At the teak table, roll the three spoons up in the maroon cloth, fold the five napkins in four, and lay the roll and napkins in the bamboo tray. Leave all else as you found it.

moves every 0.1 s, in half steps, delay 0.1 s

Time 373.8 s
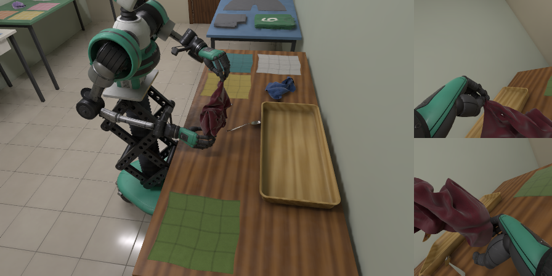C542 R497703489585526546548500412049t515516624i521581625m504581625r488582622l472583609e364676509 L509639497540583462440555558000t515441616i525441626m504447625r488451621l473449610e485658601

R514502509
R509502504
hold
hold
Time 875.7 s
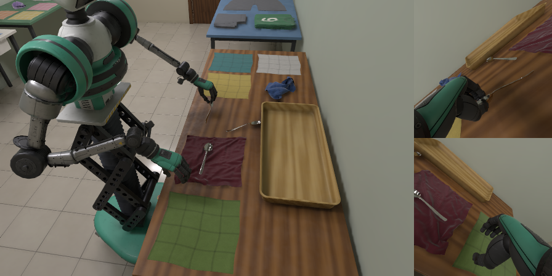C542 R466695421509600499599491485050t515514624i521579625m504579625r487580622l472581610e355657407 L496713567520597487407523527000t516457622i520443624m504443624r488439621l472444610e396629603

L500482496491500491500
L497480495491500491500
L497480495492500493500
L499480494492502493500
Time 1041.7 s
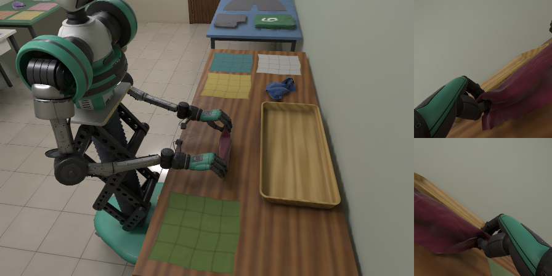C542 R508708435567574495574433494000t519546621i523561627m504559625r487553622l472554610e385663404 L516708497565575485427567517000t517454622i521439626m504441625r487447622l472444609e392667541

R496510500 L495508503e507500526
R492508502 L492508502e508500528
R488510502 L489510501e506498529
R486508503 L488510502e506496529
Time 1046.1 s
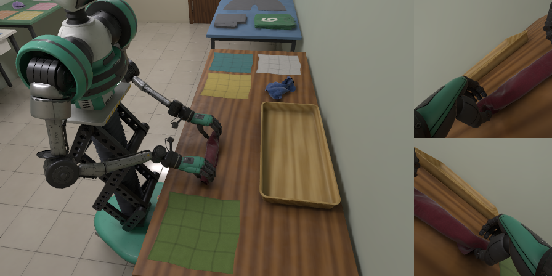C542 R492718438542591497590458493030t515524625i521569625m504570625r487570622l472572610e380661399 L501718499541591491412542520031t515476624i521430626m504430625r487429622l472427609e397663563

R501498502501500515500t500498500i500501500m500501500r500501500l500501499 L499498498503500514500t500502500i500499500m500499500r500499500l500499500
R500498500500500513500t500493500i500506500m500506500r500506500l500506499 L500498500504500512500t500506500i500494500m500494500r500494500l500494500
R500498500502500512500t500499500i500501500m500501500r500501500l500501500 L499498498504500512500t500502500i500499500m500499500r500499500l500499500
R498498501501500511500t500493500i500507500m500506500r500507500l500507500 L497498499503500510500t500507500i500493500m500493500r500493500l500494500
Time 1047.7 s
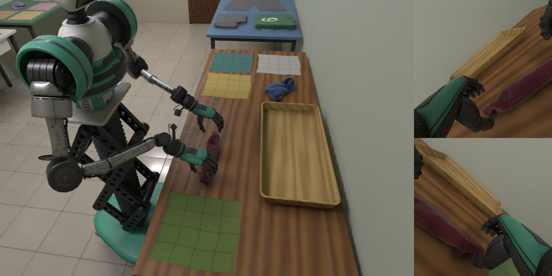C542 R490707438523597498597477492061t515508625i521585625m504585625r487586621l473588609e387657391 L498707499522597495405522521062t514492624i521415626m504415625r487414622l473412609e406661570

R500476500501500502500 L501476502
R500482500 L500482500501500502500
R500488500 L500488500
R499494498 L500494500
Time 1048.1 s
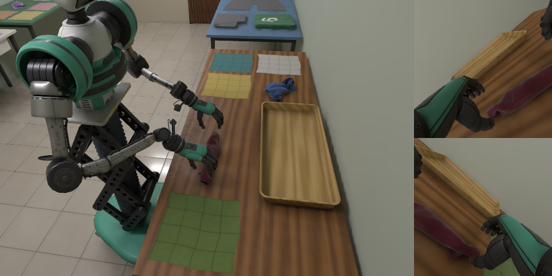C542 R490702438521598498597479492061t515508625i521585625m504585625r487586621l473588609e387657390 L498702500521598495405521521062t514492624i521415626m504415625r487414622l473412609e407660571

hold
hold
hold
B500499500
B499494500
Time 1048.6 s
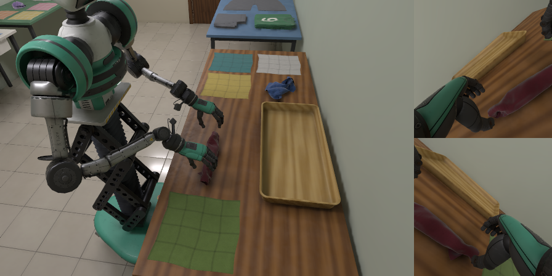C542 R490701438521598498597479492061t515508625i521585625m504585625r487586621l473588609e387656390 L498701500521598496405521522062t514492624i521415626m504415625r487414622l473412609e407660571

B497488500
L498498496 B495480500
B493474500
B492468500
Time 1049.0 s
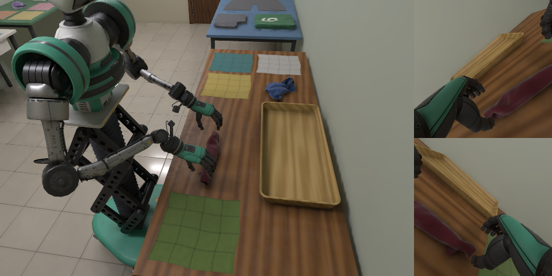C542 R488702433521598498597479492061t515508625i521585625m504585625r487586621l473588609e386656386 L496701495520598495405521521062t514492624i521415626m504415625r487414622l473412609e406660567

B491463500
B490458500
B489453500
B488450500
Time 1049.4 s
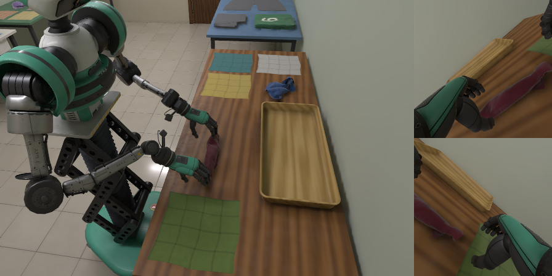C542 R482702419521598498597479492061t515508625i521585625m504585625r487586621l473588609e380656372 L490701480520598496405521522062t514492624i521415626m504415625r487414622l473412609e400660553

B488448500
B487447500
B487446500
B487446500
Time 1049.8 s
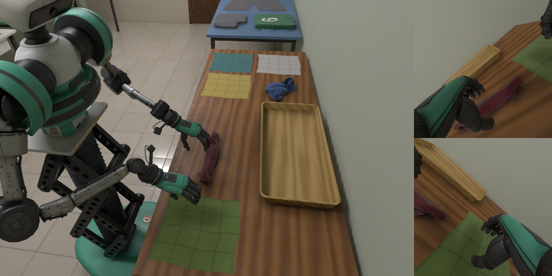C542 R474702398521598498597479492061t515508625i521585625m504585625r487586621l473588609e372656353 L482701460520598496405521522062t514492624i521415626m504415625r487414622l473412609e392660534

B488448500
B488450500
B488453500
B489457500
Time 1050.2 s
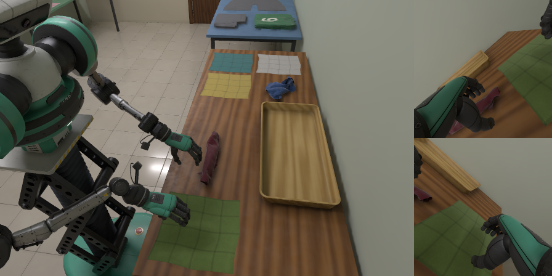C542 R465702378521598499597479492061t515508625i521585625m504585625r487586621l473588609e364656333 L474701440521598496405521522062t514492624i521415626m504415625r487414622l473412609e384660514

B491462500
B493468500
B494474500
B495480500
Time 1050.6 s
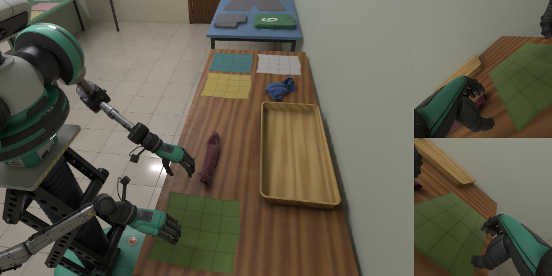C542 R460701364521598499597478492061t515508625i521585625m504585625r487586621l473588609e358656318 L468701426521598496405521522062t514492624i521415626m504415625r487414622l473412609e378660499

B497487500
hold
hold
hold
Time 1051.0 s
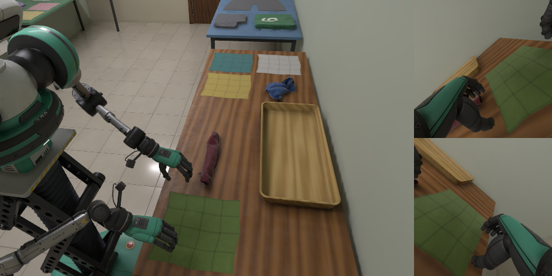C542 R458702360521598499597478492061t515508625i521585625m504585625r487586621l473588609e355656312 L466701422521598496405521522062t514492624i521415626m504415625r487414622l473412609e375660493

hold
hold
hold
hold
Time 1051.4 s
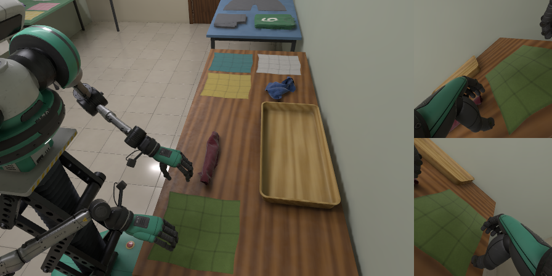C542 R458702361521598498597479492061t515508625i521585625m504585625r487586621l473588609e355656312 L466701422521598496405521522062t514492624i521415626m504415625r487414622l473412609e375660494

R501498502e501506497 L501498502e501506502
R501498502e503514496 L501498502e504514503
R500498500e503522494 Le506524503
Re506528490 Le509530504
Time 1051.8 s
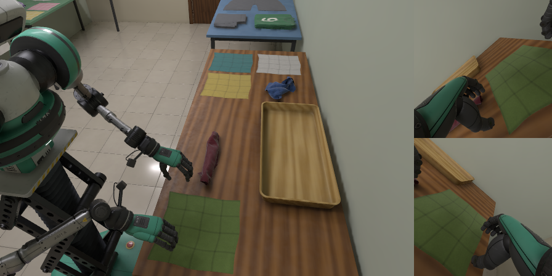C542 R458702361521598498597479492061t515508625i521585625m504585625r487586621l473588609e356657312 L466701422520598496405521522062t514492624i521415626m504415625r487414622l473412609e376662494

Re508534489 Le509536504
Re509538491 Le511542503
R502496499e511540490 Le513542502
Re511540492 Le514542502
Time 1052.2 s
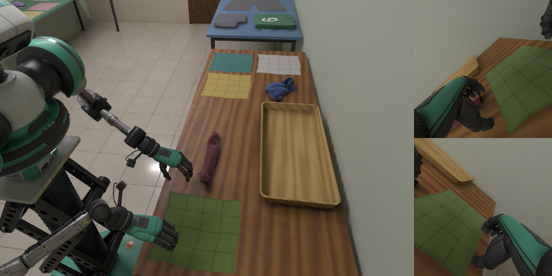C542 R458701361521598499597479492061t515508625i521585625m504585625r487586621l473588609e357664310 L466701422520598496405521522062t514492624i521415626m504415625r487414622l473412609e377668495

Re511538492 Le514540502
R500500500e511534494 Le513538500
Re511530494 Le511532499
Re507522496 L500500500e508524498
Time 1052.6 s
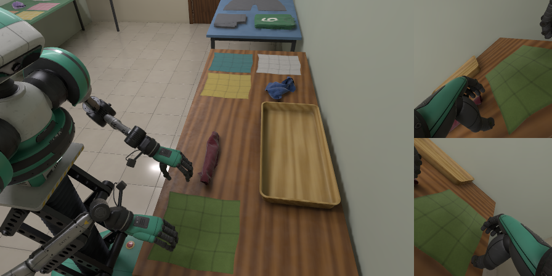C542 R458701361521598499597479492061t515508625i521585625m504585625r487586621l473588609e359671309 L466701422520598496405521522062t514492624i521415626m504415625r487414622l473412609e380677495

R500500500 Le506516499
hold
hold
hold
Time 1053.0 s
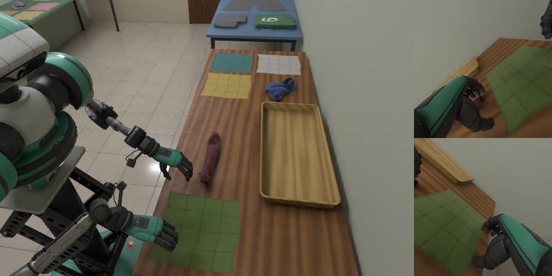C542 R458701361521598498597479492061t515508625i521585625m504585625r487586621l473588609e360675308 L466701422521598496405521522062t514492624i521415626m504415625r487414622l473412609e381680495

L500502500
hold
hold
R496504500 L497504499
R491506500l500499500 L492506497
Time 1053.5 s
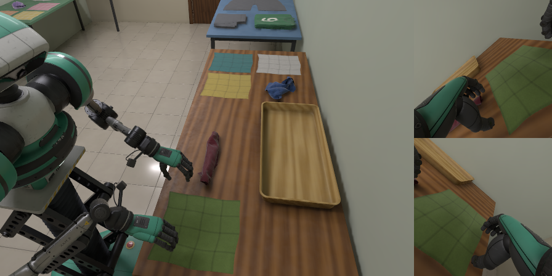C542 R458701361521598498597479492061t515508625i521585625m504585625r487586621l473588609e360675308 L466701422521598496405521522062t514492624i521415626m504415625r487414622l473412609e381680495

R483512502 L485512497
R477516503500498500500r500499500 L479516495500502500500
R472522503t500504500i500498500m500499500 L475522495
R470526502t500501500i500499500l500499500 L472526494500502500500
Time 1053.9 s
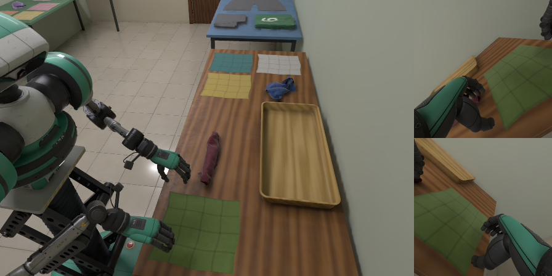C542 R455704361521598498597479493061t515508625i521585625m504585625r487585621l473587609e357674308 L463704422520598496405521522062t514492624i521415626m504415625r487414622l473412609e379680495

R466530504501498502500t500504500i500498500 L469530493
R466532504t500499500i500499500m500499500 L468532494500502500500i500499500
R466530504500498500500i500499500 L468532494i500501500
R467532501500498500500t500499500r500499500 L470532495500502500500
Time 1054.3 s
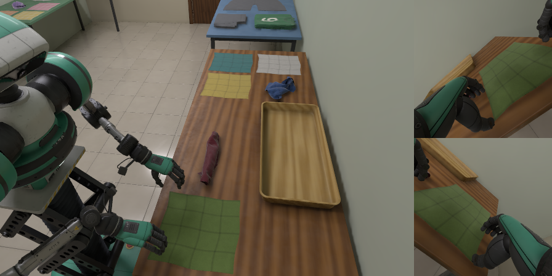C542 R448710362521598499598479494057t515511625i521583625m504584625r487585622l473586609e351673306 L457710420521598495405521523063t514492624i521414626m504415625r487414622l473412609e373680496

R470530502 L474530493i500501500
R476528501500498500500t500499500 L477530494498502501500
R481526503t500504500i500498500m500498500 L484526495
R488524502t500501500i501500500m500499500 L488524499
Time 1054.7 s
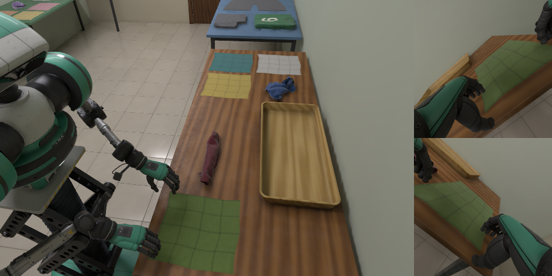C542 R442716362521598499598479495058t515510625i521583625m504584625r487584622l473586609e346671306 L452716419520598494405521524062t514492624i521415626m504415625r487414622l473412609e369679497

R494520501t500504500i500498500m500499500 L496518500
R498516501t500499500i500501500 L498516501
R500516500 L500516500
R500516500 L500518500
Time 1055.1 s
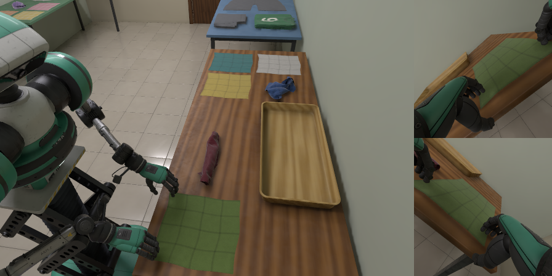C542 R441720362521598499598479495055t515512625i521582625m504583625r487584622l473586609e344671306 L451719419520598494405521524062t514492624i521415626m504415625r487414622l473412609e367679497

R500516500 L500516500
R500514500e504500498 L499514498
R500512500 L500512500
R500510500 L500510500
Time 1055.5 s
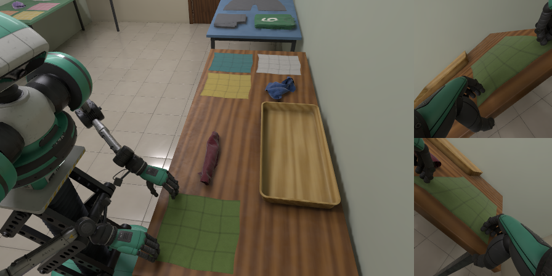C542 R441723362521598499598479495056t515511625i521583625m504583625r487584622l473586609e344672307 L451723419520598494405521524062t514492624i521415626m504415625r487414622l473412609e366679496

R500508500 L500506500
L500504500
R500504500 L500504500
Lm500501500
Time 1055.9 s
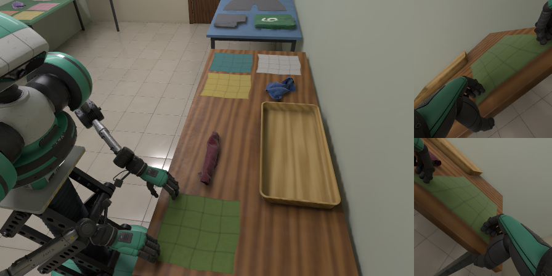C542 R441724362521598499598478495056t515511625i521583625m504583625r487584622l473586609e344672307 L451724419520598494405521524062t514492624i521415626m504414625r487414622l473412609e366679496

Rm501500500
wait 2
R496504502t500502500i500499500r500495500l500495500 L496502500500500500500t501498500r501505500l500505500
R494504501499500498500t500507499i500496500m500498500r500493500l500493500 L494502501501500497500t501491500i500504500m500502500r501506500l500506500
R492504502t500500499i500499500m500500501r500496500l500496500 L494502501500500496500t500496500m500505500r500504500l500503500
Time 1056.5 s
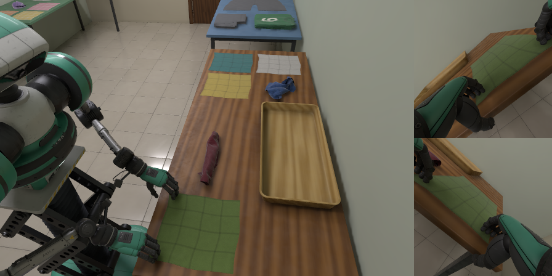C542 R441724362522598499597478495056t515512625i521582625m504583625r487582622l473583609e344672307 L451724419521598494405522524062t515491624i521415626m504414625r487416622l473415610e366679496

R494502501500500496500t500507499i500495500m500497500r500497500l500497500 L494502501498500496500t500494500m500503500r500503500l500502500
R494502501500500496500t500501500i500498500m500498500r501500500l499500500 L494502501498500496500t500499500i500501500
R494502501500500496500t500503501i500495500m500495500r500498500l500498500 L494502501498500496500t500498500i500505500m500505500r500503500l500503500
R495502503500500496500m500495500 L494502501500500496500
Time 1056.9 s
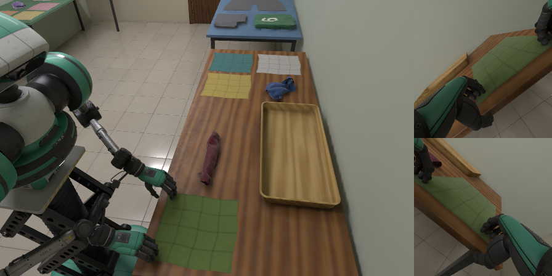C542 R440724362525597499597475495049t515517624i521579625m504582625r488578622l472579609e342672307 L450724419524597493406525524053t515485625i521418626m504417625r488420622l473418610e363678497

R495502503500500496500t500503500i500495500r500497500l500497500 L494502501500500496500t500497500i500505500r500503500l500503500
R494502501500500496500m500495500l500498500 L493502499500500496500i500504500m500505500e494494505
R494502501500500496500t500504500i500495500m500495500r500496500l500497500 L494502501497500495500t500497499i500503499m500501500r500504500l500504500e494494505
R494502501500500496500i500496500m500495500 L494502501497500495500t501489498i500507499m500503500r500504500l500504500
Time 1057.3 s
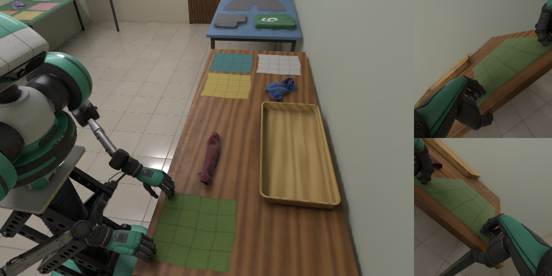C542 R439724363529596499596471495042t515519624i521575626m504577625r488575622l472577609e340671308 L449724419528596493407529524045t515483624i521423626m504422625r488423622l473421610e361678497

R494504501500500496500t500503500i500496500m500495500r500496500l500496500 L494502501497500495500t500497500i500505500m500504500r500504500l500502500
R494504501500500496500m500495500 L494502501500500496500t500498500l500502500
R494504501499500494500t500503500m500499500r500496500l500495500 L494502501499500494500t499500501i500504500m500505500r500503500l500503500
R494504501499500494500t501511498i500493499m500497499r500496500 L493502499499500494500i500504500m500505501
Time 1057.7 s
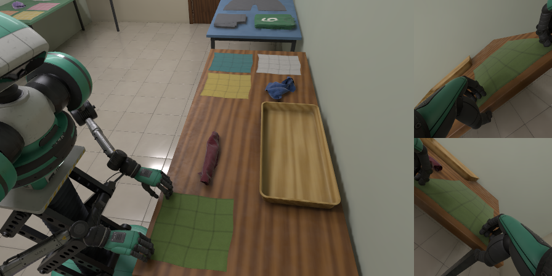C542 R438724363533594499594467496035t515522624i521572626m504574625r488571622l472573609e337671308 L448724419532594492408533523037t515478624i521427626m504425625r488428622l473425610e359677498

R494502501500500496500t500504500i500495500m500495500l500497500 L493502499t500497500i500505499m500505500r500504500l500504500
R494502501500500496500 L496502500498500496500t500497500i500504500m500505500
R494502501t499500501i500495500m500496501r500498500l500498500 L496502500498500496500t500496499m500502499r500505500l500505500
R493502499501500497500m500495500 L494502501t501488498i500506499m500504499
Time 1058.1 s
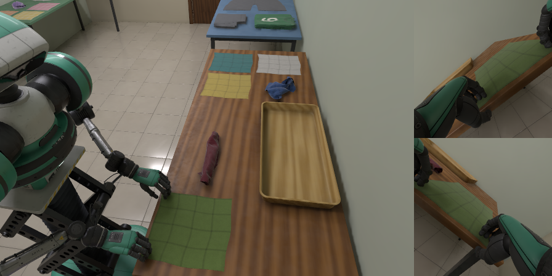C542 R437724364537593498593463496027t515527624i521568626m504571625r488567622l472569609e335671309 L447724419535593490410537523030t515475624i521431625m504429626r488432622l473429610e357676497

R495502498501500497500t500504499i500495499m500498499r500495500l500495500 L494502501501500497500t500497500i500504500m500505500r500503500l500504500
R496502500500500496500t501512497i500491498m500495499r500495500l500494500 L496500500500500496500t500499501i500505500
R496502500t500503500i500496500m500494500r500497500l500496500 L496500500t499501501i500504500m500504500r500503500l500503500
R494502501499500498500m500496500 L494502501499500498500i500504500m500506500
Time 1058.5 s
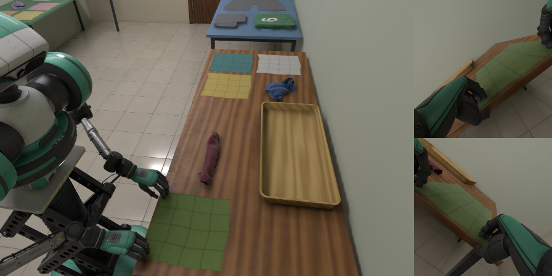C542 R436724364539592499592461496015t516534623i521563625m504567625r488562622l472564609e333670309 L446724419538592490411539523022t515470624i521435626m504432626r488435622l473434610e354676497

R496502500499500498500t499495501i499500500r500499500 L495502503499500498500t500497499i500503499m500502499r500505500l500504500
Rt501508498i500494498m500496499r500496500l500496500 Lt501489497i500507498m500504499l500504500
Rt502517494i499489496m500494498r500495500 Lt500499500i500502500m500502500r500501500l500501500
Rt500499501i500499500m500498500r500501500l500501500 L500502500500500500500t501493498i500506498m500503499r500502500l500502500
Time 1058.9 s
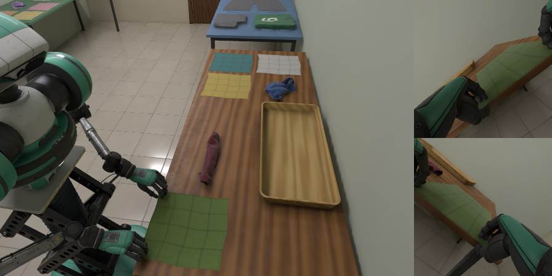C542 R436724364541591498591459496011t516536623i521561625m504564625r488560622l472562609e332670310 L445724419539591489411541523012t516464623i521438625m504436625r488440622l472438610e353675497

Rt499497501i500500501r500499500l501499500 L500502500t501488495i500510497m500505498l500502500
R499504498t499498501i500500501m500501500r500499500 Lt502485495i500510497m500506498r500503500
Rt500504499i500498500m500499500r500497500l500497500 Lt501493498i500506499m500503500
Rt501506499i500497499r500497500l500498500 Lt500501501i499501500m500500501l500502500
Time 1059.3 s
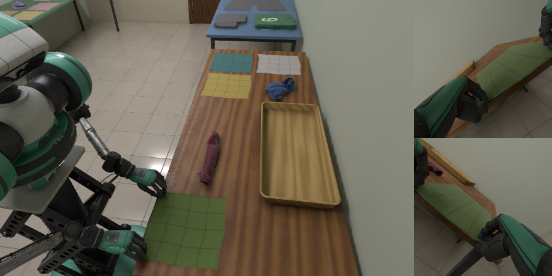C542 R435723364541591499591459496008t515537623i521559625m504562625r488558622l473560609e332670310 L445723419539591489412541522000t516457620i521443624m504441623r488442622l472440610e353675497

Rt500502500l500498500 Lt499505502i499500500r500502500
Rt500499500i500498499 Lt499504502i500501500l500502500
Rt500498501r500499500l500498500
Rt500497501i500499500 Lt500503502i500500501
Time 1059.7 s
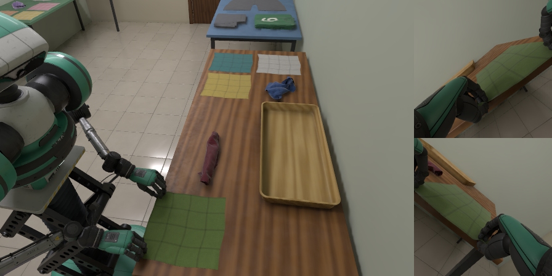C542 R436723364541591499591459496005t516540623i521559625m504561625r488556622l473558609e332670309 L445723419539591489412541522003t516460622i521443624m504441624r488444622l472442610e353675497

Lt500503501m500499501r500501500l500501500
Rt500498500
Lm500500501r500502500l500502500
Rt500499500
Ri500500501 Lt500501500
hold
Rt500503499i500498499m500499500 Lt500501501
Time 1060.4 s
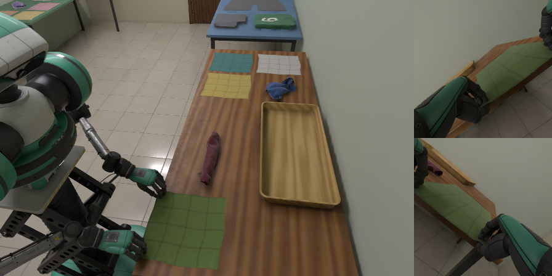C542 R436723364541591499591459496008t515536624i521558625m504561625r488555622l472557609e332670309 L445723419540591489412541522007t515464623i521444625m504440625r488446622l472444610e353675497

R500504500 L499504503t500502501i500498501r500497500l500497500
R498504501t501507498i500496498m500498500r500499500 L498504501t500499500i500499500m500501500r500498500l500498500
R496502500t501512496i500492498m500496499 L496502502t501493498i500503499m500503499r500501500l500501500
R496502500t501514495i500491497 L496502502t501486495i500508497m500506498
